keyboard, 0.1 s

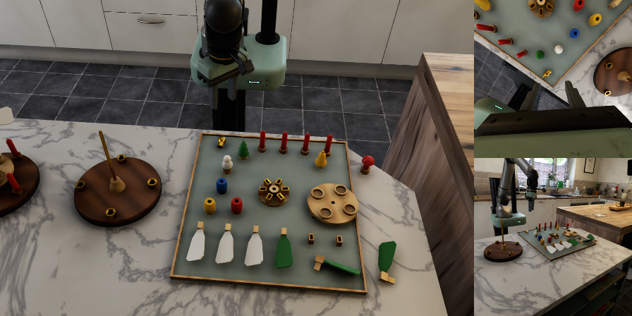R -32 625 803, -3 100 3, -77 0 -64, 45. Base. Camera 1699, 0 72 70, 100 0 0

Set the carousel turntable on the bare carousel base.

> d18 f8 s8 q4
